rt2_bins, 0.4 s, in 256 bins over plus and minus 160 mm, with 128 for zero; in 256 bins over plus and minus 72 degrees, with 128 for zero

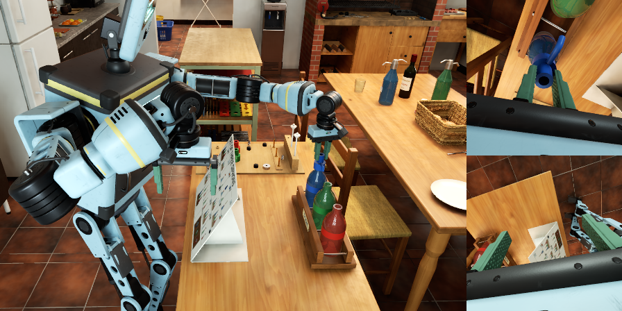R 421 -299 444, 0 -1 -100, -94 -34 0, 110. L 641 316 249, 1 -1 -100, -79 -61 0, 24. Base. Camera 771 -914 941, -31 81 -50, 93 37 2

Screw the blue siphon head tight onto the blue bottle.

0 128 128 128 128 128 128 0 128 128 128 129 128 48 254 128 128 128
